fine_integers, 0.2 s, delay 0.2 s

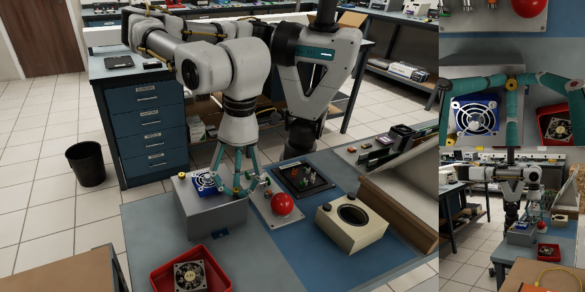R 516 -23 99, 0 0 -100, 92 39 0, 13, tips 0 -14 199, 12 6 199, -10 6 199. Camera 924 178 531, -71 -42 -56, -51 86 0
51606,-2337,9915,17327,26173,16,1343,0,-1449,19862,1166,618,19894,-1010,584,19880

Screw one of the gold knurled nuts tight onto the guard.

51671,-3021,11550,16160,26929,18,0,0,-930,19711,407,231,19584,-311,158,19582
